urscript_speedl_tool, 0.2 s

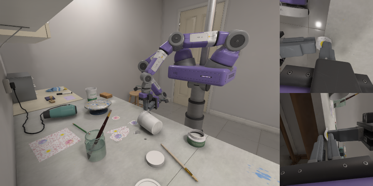R 67 392 867, -55 14 -82, -7 -99 -12, 12. L 42 381 839, 0 100 0, -72 0 -70, 0. Camera 394, 0 30 95, 100 0 0

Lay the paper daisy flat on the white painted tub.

speedl(in_tool([0.009, -0.001, 0.005, 0.04, -0.16, 0.03]), a=5) # right
rq_move(223) # right
speedl(in_tool([0.000, 0.000, 0.000, 0.00, 0.00, 0.00]), a=5) # left
rq_move(255) # left
